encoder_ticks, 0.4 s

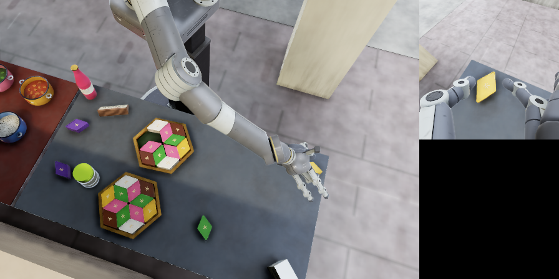R joints -52 93 48 66 -12 17 9, 58 771 876, -47 54 -70, 75 66 0, 55, tips 0 -40 176, 30 124 157, 0 38 178, -30 124 157. Torso joints 971. Camera 628 681 2034, -33 -23 -92, -60 80 2
1457,3105,2589,2799,1909,2237,2150,55,0,-40,176,30,124,157,0,38,178,-30,124,157,971

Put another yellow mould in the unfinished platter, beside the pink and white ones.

1456,3123,2597,2782,1897,2251,2126,55,0,-40,176,30,124,157,0,38,178,-30,124,157,971
